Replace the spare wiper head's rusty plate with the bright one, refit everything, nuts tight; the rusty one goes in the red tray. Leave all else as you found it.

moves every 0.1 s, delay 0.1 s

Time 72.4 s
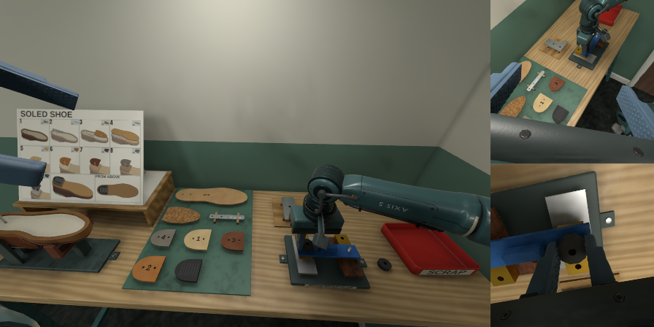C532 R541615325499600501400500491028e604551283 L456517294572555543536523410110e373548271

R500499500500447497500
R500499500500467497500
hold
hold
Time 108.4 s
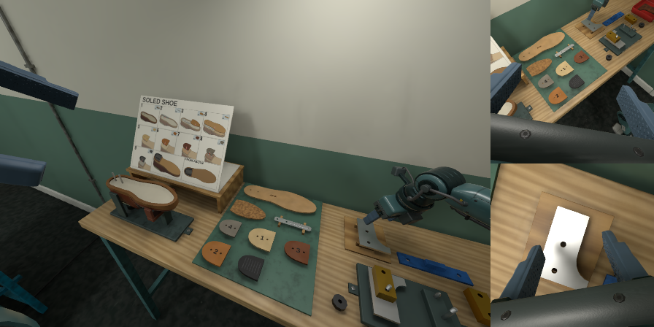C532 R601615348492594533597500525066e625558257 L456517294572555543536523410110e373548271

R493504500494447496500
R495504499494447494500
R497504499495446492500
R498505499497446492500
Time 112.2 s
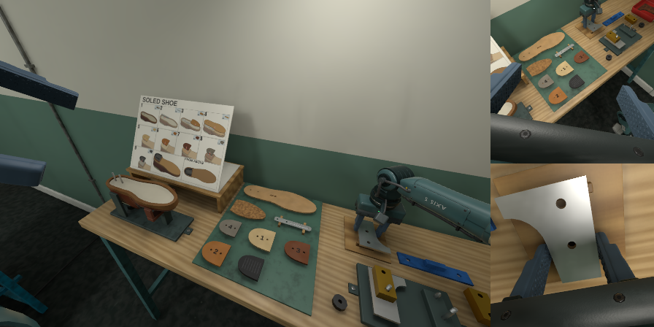C532 R598629349500600501407500538051e610560276 L456517294572555543536523410110e373548271

R501479492
R502470482
R504467469
R506472458
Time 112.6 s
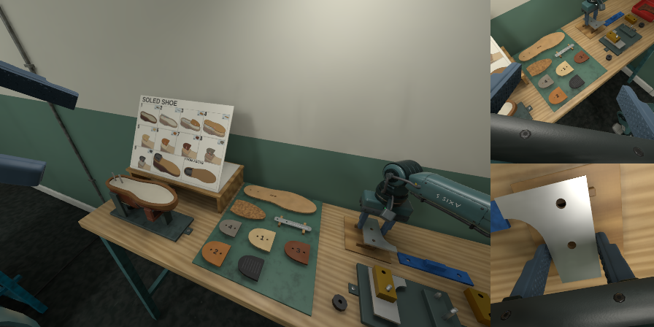C532 R598622345500600501407500538051e615557272 L456517294572555542536523410110e373548270

R507478452
R506483450
R506487449
R506492451
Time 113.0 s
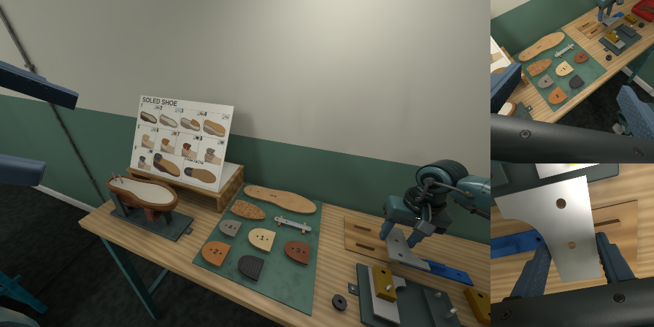C532 R601612325500600501407500538051e627552255 L456517294572555542536523409110e373548270

R505497461
R504500473
R502500486
R500500493
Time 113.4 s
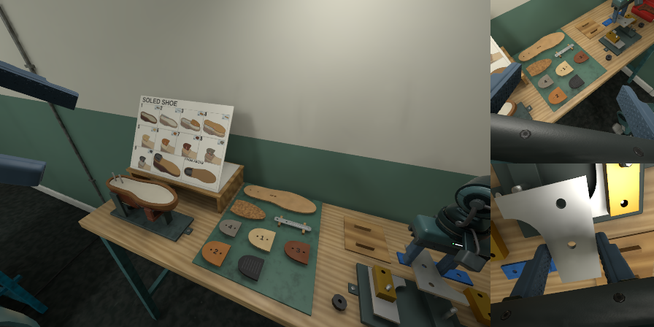C532 R603610309500600501407500538051e633550240 L456517294572555542536523410110e373548271

hold
hold
hold
R500499501
R498499502 B500500498
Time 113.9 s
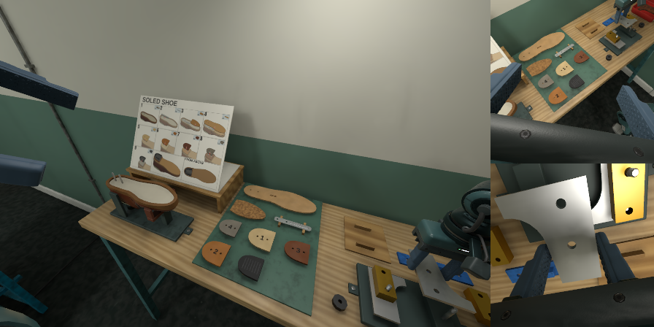C532 R603610307500600501407500538051e633550238 L456517294572555542536523410110e373548270

R496499504 B500499495
R495499506500499500500 B500499493
R494499507500498500500 B500499491
R491499508500497500500 B499498488
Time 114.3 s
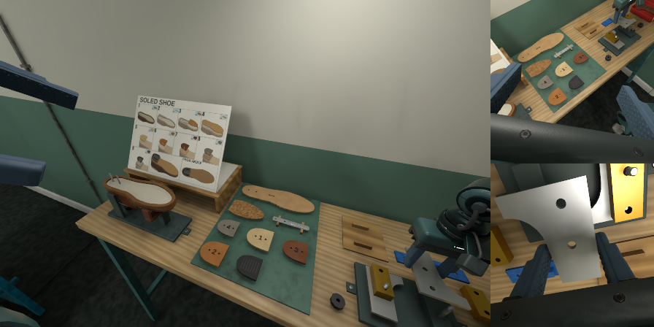C532 R602610309500600500407500537051e633550240 L456517294572555543536523410110e373548270

R489499510500497500500 B499498486
R488499512500497500500 B500498484
R486499513500497500500 B500497483
R484499514500496500500e493499519 B500497481
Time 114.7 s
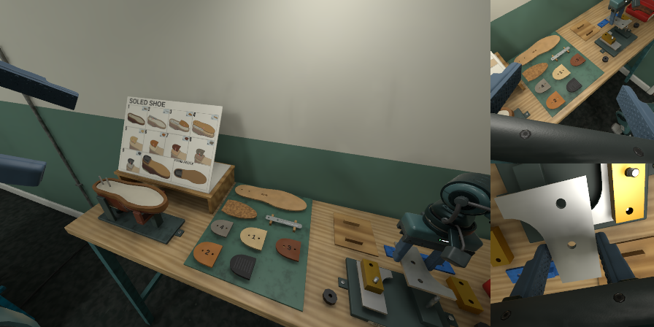C532 R598610313500600500406500533051e631551246 L456517294572555543536523410110e373548271

R484499514500496500500e492498520 B499497480
R483498515500496500500 B499497479
R482499515500496500500 B499497478
R481499515500495500500 B499497477
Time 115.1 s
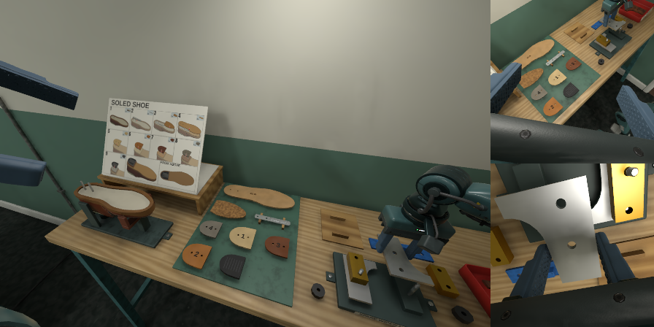C532 R591610319500600500404500527051e628551254 L456517294572555543536523410110e373548271

R480499515500495500500 B499496476
R479499515500495500500 B500496476
R480499515500496500500 B500496476
R480499515500496500500 B499497476
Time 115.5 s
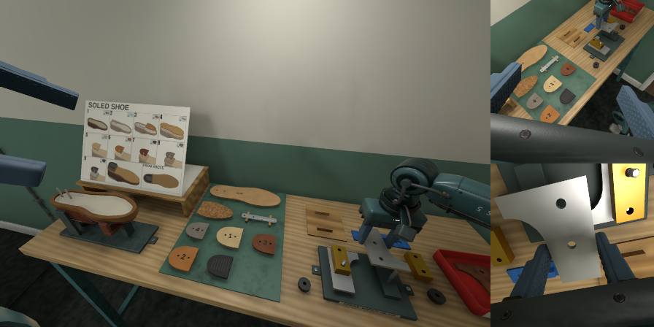C532 R582610326500600500402500520051e623552262 L456517294572555543536523410110e373548271

R480499513500495500500 B499497477
R480499512500495500500 B499497478
R480499512500496500500 B500497479
R482499511500497500500 B500497480
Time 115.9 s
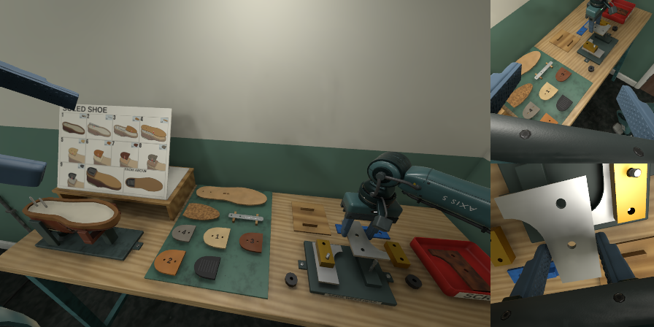C532 R574610332500600500401500514051e617553270 L456517294572555543536523410110e373548271

R483498510500497500500 B500497481
R484498508500496500500 B499497483
R486499507500497500500 B499498485
R488499506500497500500 B499498487
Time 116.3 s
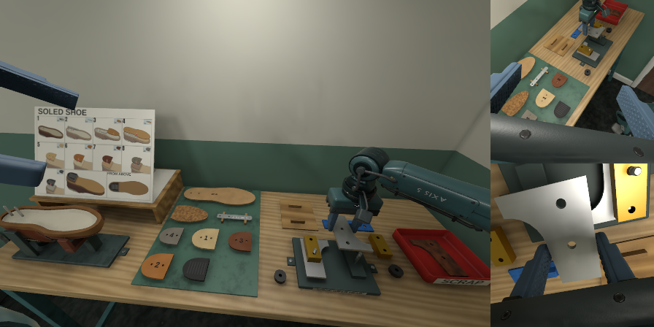C532 R566610336500600500400500509051e612553276 L456517294572555542536523410110e373548270

R490499506 B500498489
R491499504500498500500 B500499491
R494499503 B500499493
R496499502 B500499496
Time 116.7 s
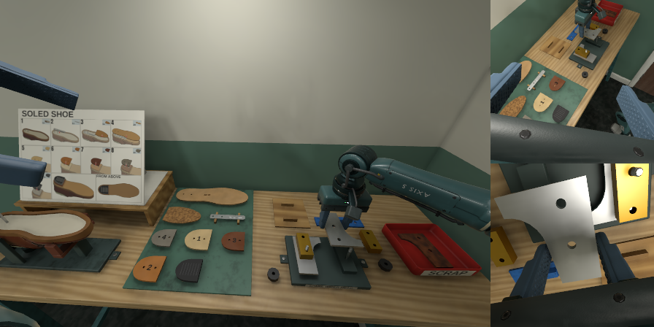C532 R562610338500600500400500505051e608553279 L456517294572555543536523410110e373548270

hold
R500499500
hold
hold
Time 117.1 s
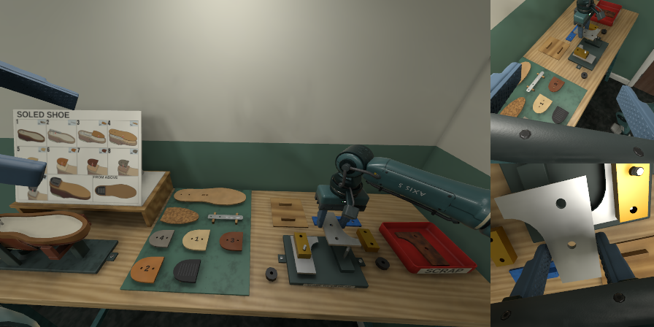C532 R561610339500600500400500505051e607553280 L456517294572555542536523410110e373548270

hold
R501497498500510500500
R502495495500522500500
R504494493500536501500
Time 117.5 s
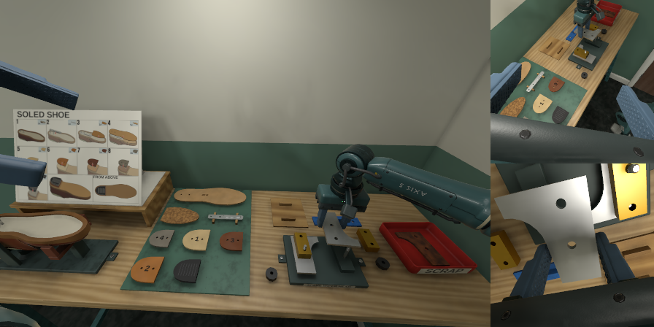C532 R561609338500600500401500515051e608553279 L456517294572555542536523410110e373548270

R504496491501547501500
R504498490500552500500
R504499490500553500500
R505499491500554501500
